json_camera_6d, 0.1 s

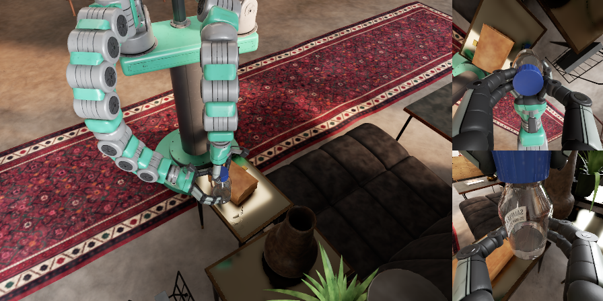R -24 131 1059, 94 33 13, -17 74 -64, 61, tips 0 -40 145, 12 38 147, -12 38 147. L -16 70 987, 0 65 76, -28 72 -63, 37, tips 0 29 145, 12 -25 146, -12 -26 146. Camera 1511, 0 -66 -75
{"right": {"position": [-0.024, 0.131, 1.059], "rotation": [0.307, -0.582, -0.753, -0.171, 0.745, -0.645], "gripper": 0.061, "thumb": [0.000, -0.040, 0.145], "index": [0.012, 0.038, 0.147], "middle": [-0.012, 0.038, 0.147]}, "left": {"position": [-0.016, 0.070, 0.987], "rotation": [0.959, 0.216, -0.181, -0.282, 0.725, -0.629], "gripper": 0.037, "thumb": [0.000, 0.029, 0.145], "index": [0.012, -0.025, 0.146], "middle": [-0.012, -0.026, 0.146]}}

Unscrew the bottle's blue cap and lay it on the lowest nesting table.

{"right": {"position": [-0.024, 0.131, 1.059], "rotation": [0.307, -0.585, -0.751, -0.172, 0.742, -0.648], "gripper": 0.047, "thumb": [0.000, -0.011, 0.138], "index": [0.012, 0.014, 0.141], "middle": [-0.012, 0.014, 0.141]}, "left": {"position": [-0.016, 0.070, 0.987], "rotation": [0.963, 0.205, -0.174, -0.269, 0.726, -0.633], "gripper": 0.022, "thumb": [0.000, 0.002, 0.135], "index": [0.012, -0.003, 0.139], "middle": [-0.012, -0.003, 0.138]}}
